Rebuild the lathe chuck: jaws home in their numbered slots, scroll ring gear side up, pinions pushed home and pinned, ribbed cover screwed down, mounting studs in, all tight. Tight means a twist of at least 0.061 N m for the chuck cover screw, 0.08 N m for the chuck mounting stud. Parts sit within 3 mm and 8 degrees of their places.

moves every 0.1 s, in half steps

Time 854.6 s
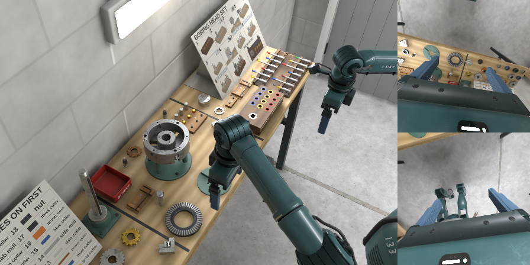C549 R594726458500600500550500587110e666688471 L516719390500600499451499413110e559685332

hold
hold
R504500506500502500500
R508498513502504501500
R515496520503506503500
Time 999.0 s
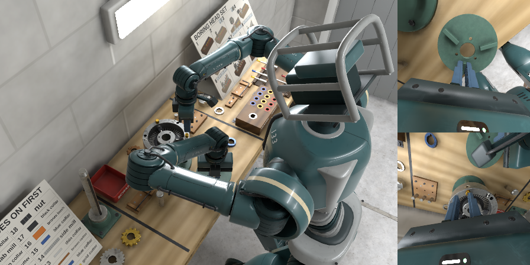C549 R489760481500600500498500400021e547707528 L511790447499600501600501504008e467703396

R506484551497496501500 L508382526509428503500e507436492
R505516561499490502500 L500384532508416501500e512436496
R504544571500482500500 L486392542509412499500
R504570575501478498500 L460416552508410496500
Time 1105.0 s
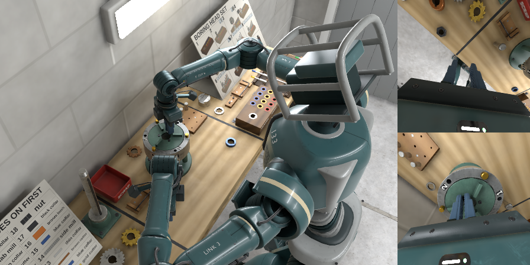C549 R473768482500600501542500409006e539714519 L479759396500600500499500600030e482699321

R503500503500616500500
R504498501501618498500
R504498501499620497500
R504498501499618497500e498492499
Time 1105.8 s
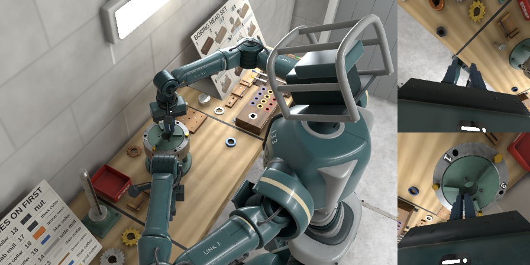C549 R473768482500600501402500479006e539713519 L479759396500600500499500600030e482699321

R502498501500616500500
R502498501500618500500
R500498500500610500500
R500498500500570500500
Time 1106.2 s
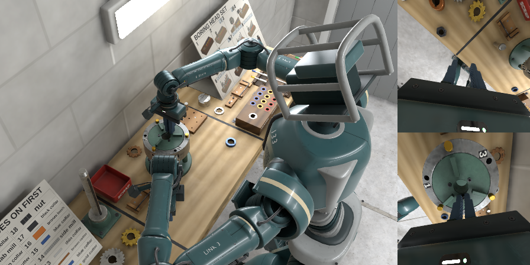C549 R473768482500600501420500560006e539714519 L479759396500600500499500600030e482699321

hold
R500498500500504500500
hold
hold
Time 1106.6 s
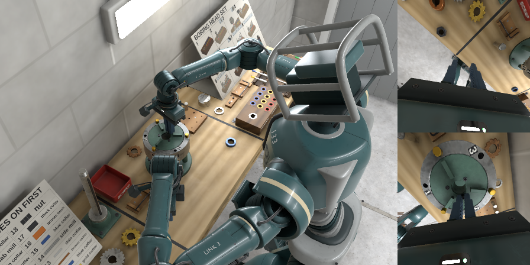C549 R473768482500600501427500569006e539714519 L479759396500600500499500600030e482699321

R500498500500500500510
R500498500500500500506
hold
hold
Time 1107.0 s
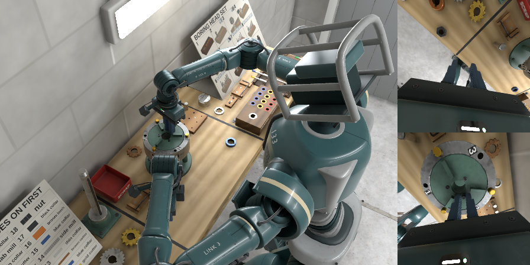C549 R473768482500600501427500569012e539714519 L479759396500600500499500600030e482699321

R500502500500492500500
R500502500500452500500
R500500500500410500500
R500500500500392500500
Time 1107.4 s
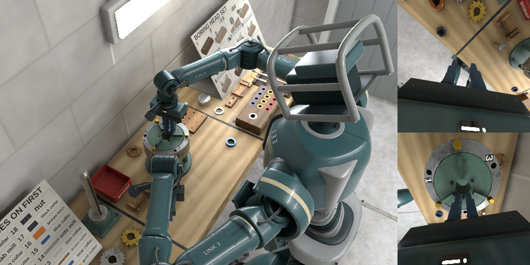C549 R473768482500600501405500530012e539714519 L479759396500600500499500600030e482699321

R500500500500388500500
R500500500500388500500
R500500500500390500500
R500500500500388500500
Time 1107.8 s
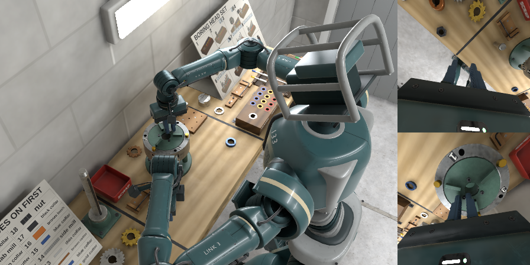C549 R473768482501600500414501448012e539713519 L479759396500600500499500600030e482699321

R500500500500386500500
R500500500500386500500
R500500500500388500500
R500498500499388502500
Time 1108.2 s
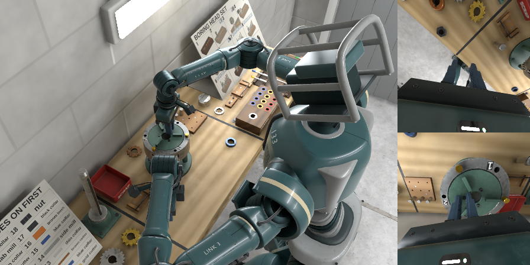C549 R473768482501600501483501401012e539713519 L479759396500600500499500600030e482699321

R500498500499388502500
R500500500500388500500
R500502500500388500500
R500500500500388500500
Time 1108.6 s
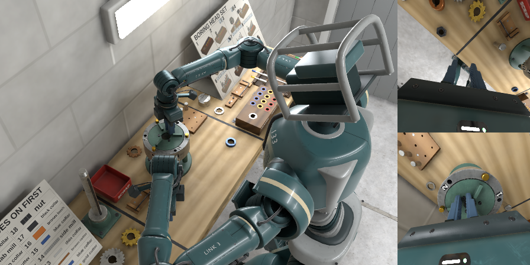C549 R473768482500600500563500423012e539713519 L479759396500600500499500600030e482699321

R500500500500388500500
R500500500500388500500
R500500500500388500500
R500500500500388500500
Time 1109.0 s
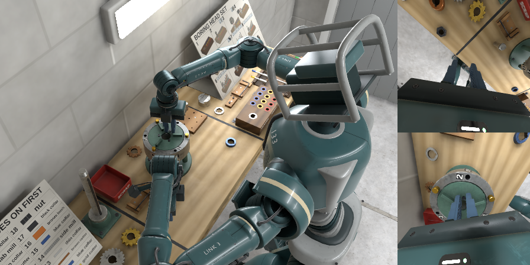C549 R473768482501600501599500486012e539712519 L479759396500600500499500600030e482699321

R500500500500388500500
R500500500500388500500
R500500500500388500500
R500500500500388500500
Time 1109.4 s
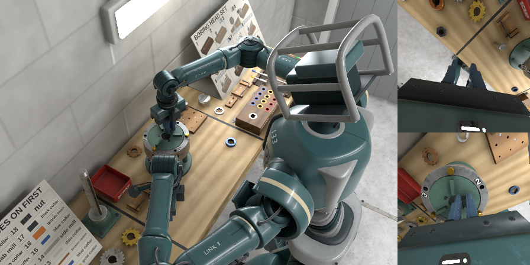C549 R473768482500600501568499573012e539712519 L479759396500600500499500600030e482699321

R500500500500394500488
R500500500500436500500
R502500501500476500500
hold
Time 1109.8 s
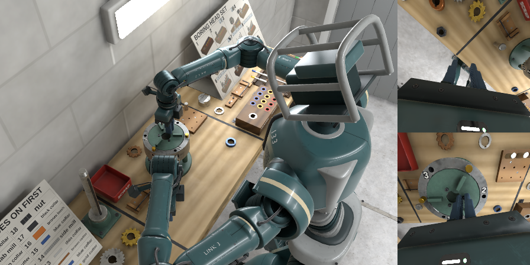C549 R473768482500600500534500594006e539712519 L479759396500600500499500600030e482699321

R502500501500508500500
R502500501500550500500
R502500501500592500500
R502500501501610498500
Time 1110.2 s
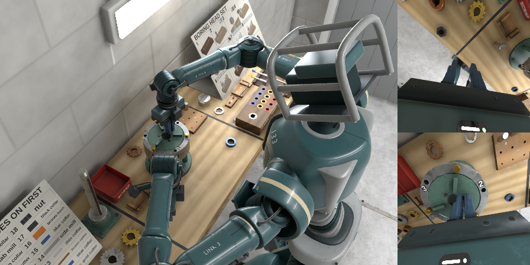C549 R473768482500600501572500569006e539712519 L479759396500600500499500600030e482699321

R502500501501614498500
R502500501500614500500
R502500501500616500500
R502500501500614500500
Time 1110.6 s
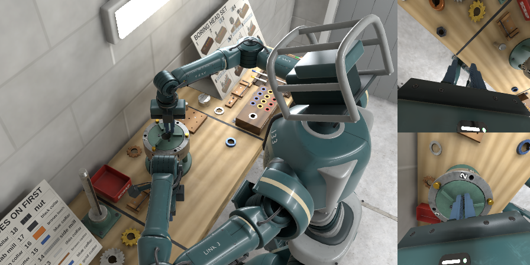C549 R473768482500600501600500502006e539712519 L479759396500600500499500600030e482699321

R502500501500614500500
R502500501500612500500
R502500501500614500500
R502500501500614500500
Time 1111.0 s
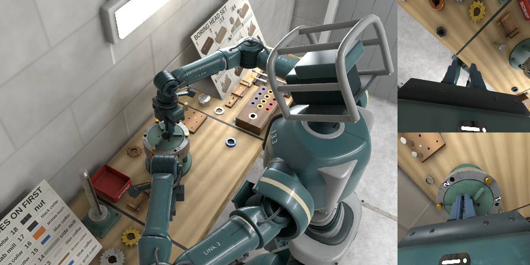C549 R473768482500600501559501419006e539713519 L479759396500600500499500600030e482699321

R502500501500614500500
R502500501500614500500
R502500501498612499500
R502500501498614499500
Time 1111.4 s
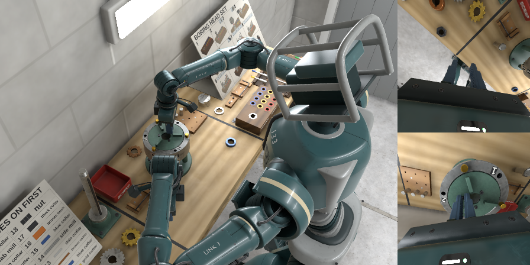C549 R473768482500600500489500401007e539714519 L479759396500600500499500600030e482699321

R502500501501616498500
R499500502501614498500
R499500504500614500500
R499500502500614500500
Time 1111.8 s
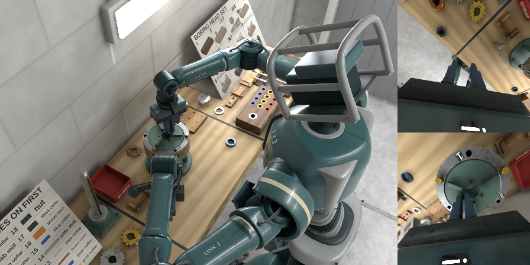C549 R473768482500600500412500453007e539714519 L479759396500600500499500600030e482699321

R501500503500612500500
R502500501500612500500
R502500501501614498500
R502500501501612498500e497496497
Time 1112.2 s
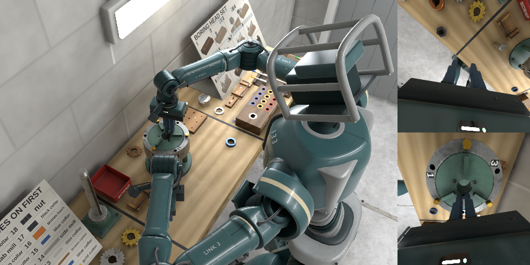C549 R473768482500600501407500536007e539715519 L479759396500600500499500600030e482699321

R502500501500606500500
R500500500500566500500
hold
R500500500500504500500
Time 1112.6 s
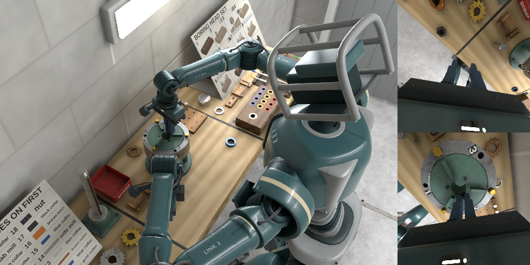C549 R474768482500600501428500569006e539715519 L479759396500600500499500600030e482699322

hold
hold
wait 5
R500502500500500500510
R500502500500500500507
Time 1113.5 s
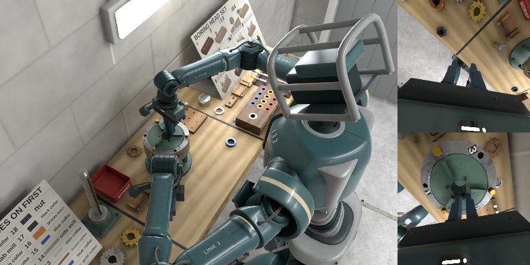C549 R474768482500600501428500569011e539715519 L479759396500600500499500600030e482699321

hold
hold
R500490500
R500474500500498500500
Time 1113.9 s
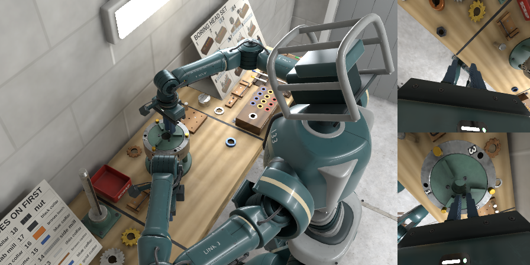C549 R474767482500600501428500569013e539714519 L479759396500600500499500600030e482699321

R498466506500488500515
R500472513501472498500
R501480523499450496500
R499482534497426495500
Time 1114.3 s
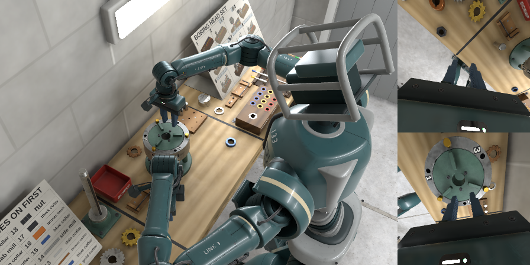C549 R473761486502600501411502545028e539711519 L479759396500600500499500600030e482699321

R499484542498410493500
R501488547498400493500
R501496549496396494500
R502504551495394496500
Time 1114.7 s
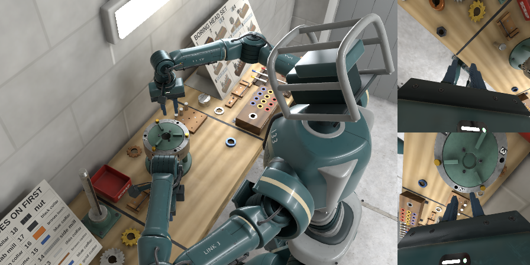C549 R474759496507600501404507472028e540709521 L479759396500600500499500600030e482699321

R501516553494394498500
R501528555494394500500
R500540557494396500500
R502550558495394503500
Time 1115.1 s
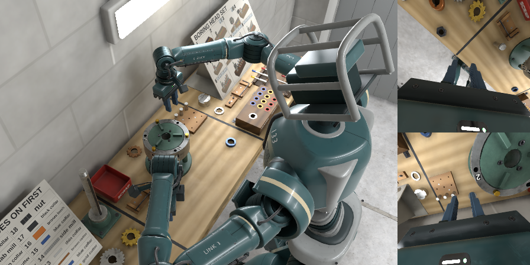C549 R474765507507600501444505417028e543712524 L479759396500600500499500600030e482699321

R502560558494394504500
R501564559496396507500
R503564556496404505500
R503560547498414506500
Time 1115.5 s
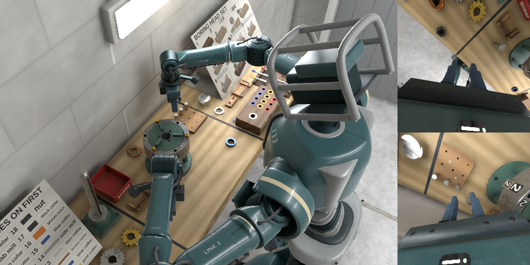C549 R475780521503600501526500403028e548718527 L479759396500600500499500600030e482699321

R501552534499436504500
R500540519499464502500
R499526508499484502500
R499512502
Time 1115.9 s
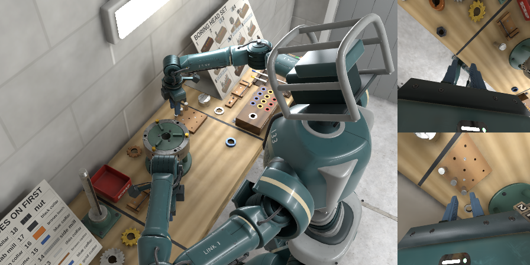C549 R475788525501600500549500413028e549722528 L479759396500600500499500600030e482699321

hold
R500500500502500501500
hold
hold
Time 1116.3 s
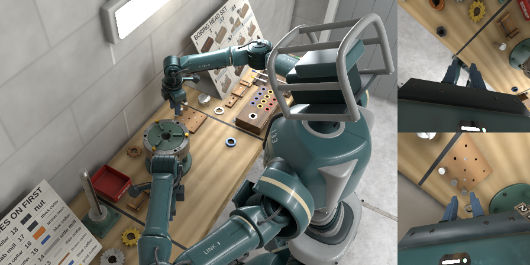C549 R475788525501600501549501413028e549722528 L479759396500600500499500600030e482699321

R500512500
R503524499
R503532499
R503532499
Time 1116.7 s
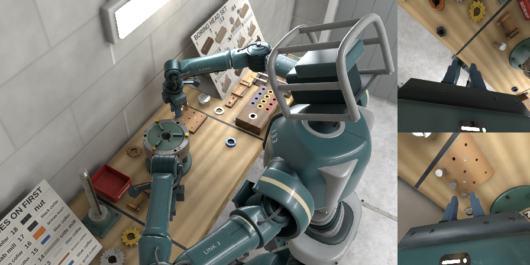C549 R475793525501600501549501413028e549724527 L479759396500600500499500600030e482699321

R501528498
R500522500
R500512500
hold
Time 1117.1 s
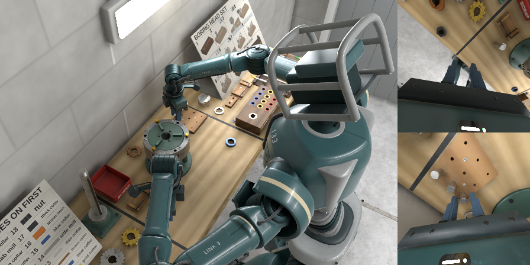C549 R475797524501600501549501413028e549726526 L479759396500600500499500600030e482699322

R500500500
R500500500500500500472
hold
hold
hold
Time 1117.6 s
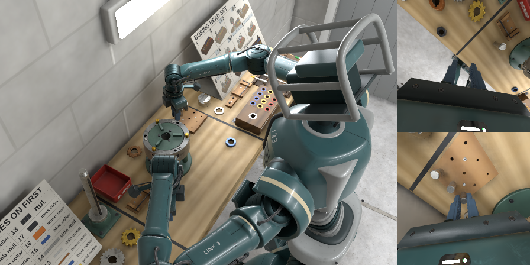C549 R475797524501600501549501413015e549726526 L479759396500600500499500600030e482699322

hold
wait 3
R500482500
R498462499500498500500
R496444492500486500500
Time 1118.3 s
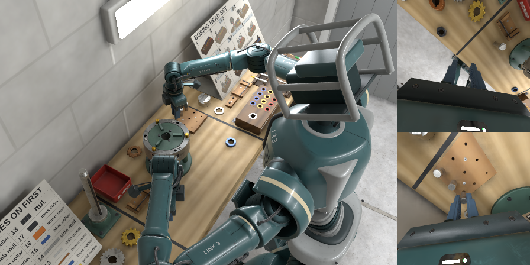C549 R475793524500600501549501413014e549724527 L479759396500600500499500600030e482699322

R492434478501470498500
R485424461501444496500
R479418449503420497500
R477410442503408497500
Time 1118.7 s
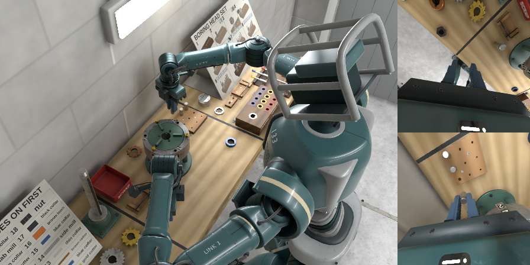C549 R472777517501600503580501439014e546717526 L479759396500600500499500600030e482699321

R477410437502402494500
R475420437502402494500
R471432435499402496500
R470448437497402495500
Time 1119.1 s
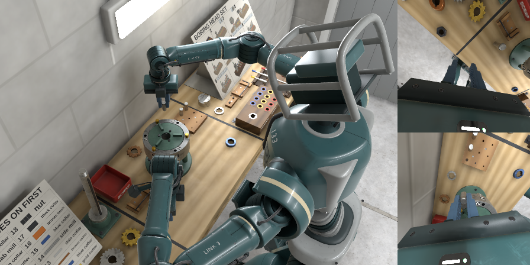C549 R466759503502600505600497509014e538707518 L479759396500600500499500600030e482699322

R468462439497400495500
R466478438497400497500
R466490438496400499500
R465502440496404499500
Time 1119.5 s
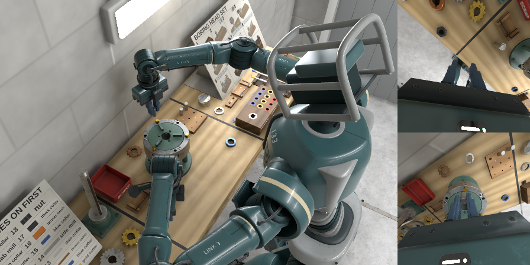C549 R459754489502600504565496576014e531704506 L479759396500600500499500600030e482699322

R466510442496408501500
R470516450496420501500
R477518463497438501500
R485520476498460499500
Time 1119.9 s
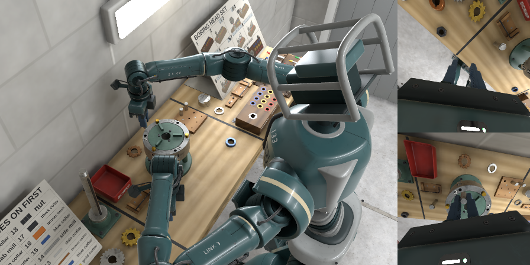C549 R453756480501600502517498599014e525706494 L479759396500600500499500600030e482699322

R492522487500478500500
R497516495499490502500
hold
hold
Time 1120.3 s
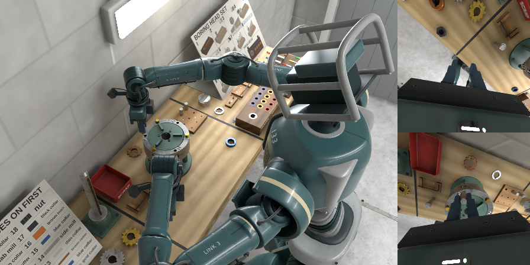C549 R451760477500600501501499600014e525707493 L479759396500600500499500600030e482699322

hold
R504504501
R508510503
R506512502
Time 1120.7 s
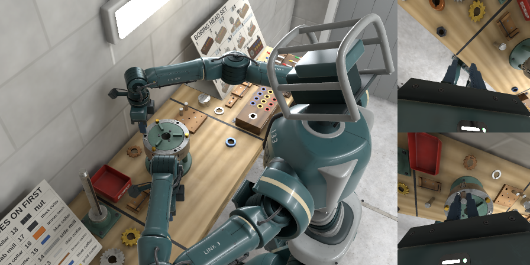C549 R452761477500600501501499600014e525708494 L479759396500600500499500600030e482699321

R503510499
R501508498
R500508500501508498500
R500504500500550500500
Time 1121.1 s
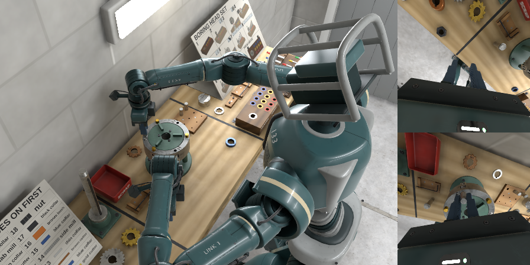C549 R452763477501600501504499600014e525709494 L479759396500600500499500600030e482699321

R500502500500594500500
R502500501500612500500
R502500501502614501500
R500500500500618500500
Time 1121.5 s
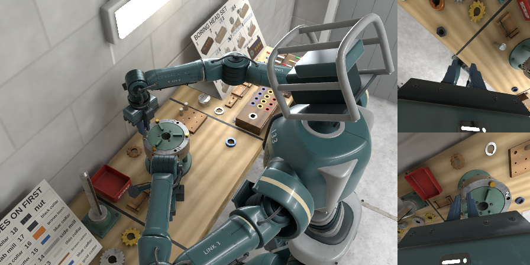C549 R452763477501600501573499568014e525709494 L479759396500600500499500600030e482699321

R500500500500616500500
R500500500502614501500
R502500501502616501500
R502500501502616501500
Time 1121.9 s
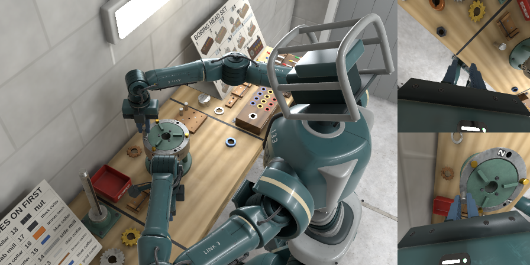C549 R452763477501600501600499498014e525709494 L479759396500600500499500600030e482699321

R500500500502618501500
R500500500502618501500
R500500500500616500500
R500500500502616501500
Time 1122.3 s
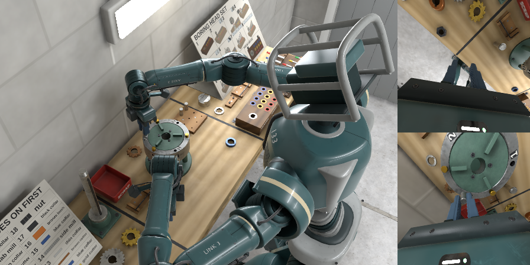C549 R452763477501600501553500415014e525709494 L479759396500600500499500600030e482699321

R500500500502618501500
R500500500502616501500
R500500500501616503500
R500500500501618503500
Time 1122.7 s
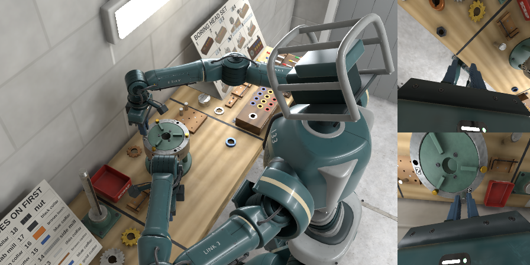C549 R453763477501600501478501403014e525709494 L479759396500600500499500600030e482699322

R500500500502616501500
R500500500502616501500
R500500500502618501500
R500500500502618501500
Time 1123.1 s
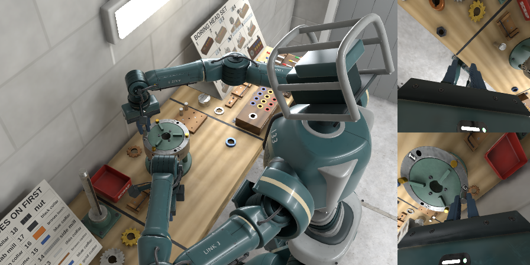C549 R452763477501600501406501465014e525709494 L479759396500600500499500600030e482699321

R502498501502618501500
R502496501502616501500
R500494500502616501500
R500494500502616501500
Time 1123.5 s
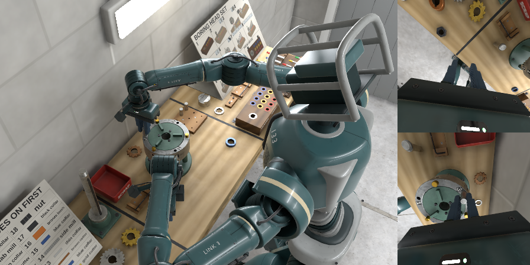C549 R452763477501600502414500551014e525709494 L478759396500600500499500600030e482699321

R500492500501608503500
R500492500499566502500
R500492500500524500500
hold
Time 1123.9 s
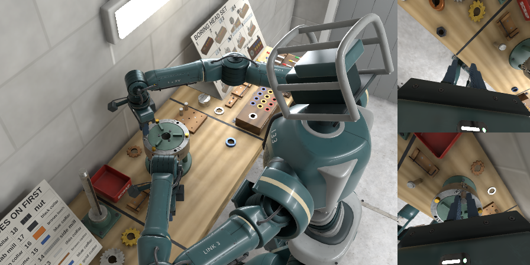C549 R452763477501600502451499587014e525709494 L478759396500600500499500600030e482699321

hold
R502492501499500502510
R502492501499500502508
hold
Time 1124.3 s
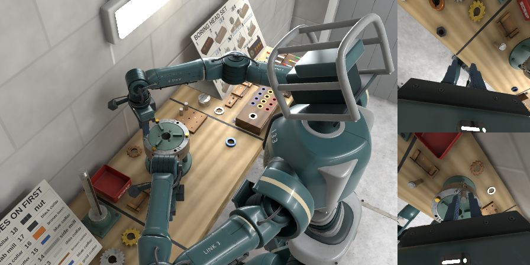C549 R452762477500600501451499587023e525709495 L479759396500600500499500600030e482698322

R500504500
R500504500501492498500
R500502500501454498500
R500502500500414500500
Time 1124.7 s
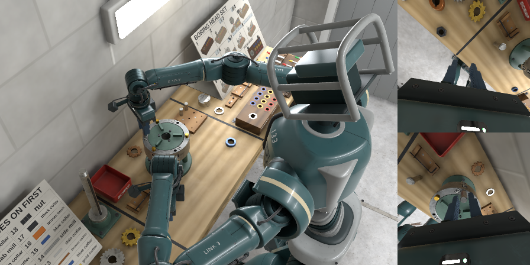C549 R453762477501600501439499579022e525709494 L479759396500600500499500600030e482699322

R500502500498394499500
R500502500498390499500
R501500498500390500500
R500500500500390500500
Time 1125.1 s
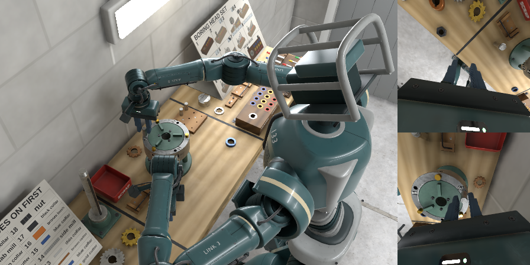C549 R453763477501600501400501509022e525709494 L479759396500600500499500600030e482699321

R499500502500390500500
R500502500500390500500
R500502500500390500500
R500502500500390500500
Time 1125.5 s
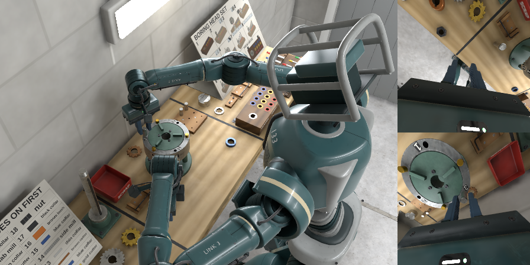C549 R453763477501600501426501433022e525709494 L479759396500600500499500600030e482699321

R500500500500390500500
R500500500500390500500
R500500500500390500500
R500502500500392500500
